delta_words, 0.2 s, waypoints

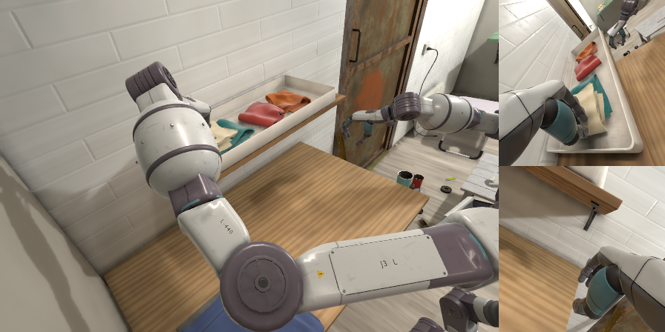R 377 691 1026, -26 96 12, -66 -26 71, 38, tips 21 29 153, 30 87 155, 5 87 154. L -201 421 687, -19 97 13, -43 3 -90, 5, tips 21 -45 153, 30 -71 154, 6 -71 154. Base. Camera 844, -7 61 79, 99 11 0

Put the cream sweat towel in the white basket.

R right 0 open 1t500500500i500500500m500500500 L up 7 away 5 tipnear 1 ccw 4 tipright 2 open 3t500502500i500499500m500499500 B500500500
